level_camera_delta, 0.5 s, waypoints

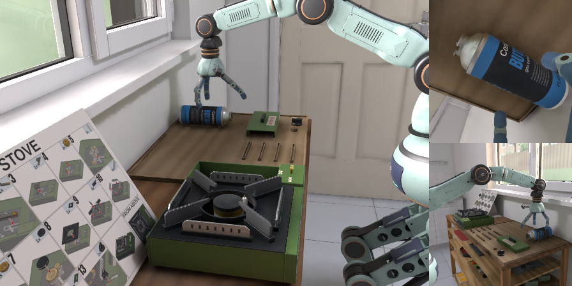R -20 397 1406, 0 100 0, -97 0 23, 138, tips 0 -112 126, 52 30 146, -52 30 147. Base. Camera 497, -1 37 93, 100 3 0

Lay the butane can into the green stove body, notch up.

R498524502500499501501t500500499i500500500m500500500 B500500500
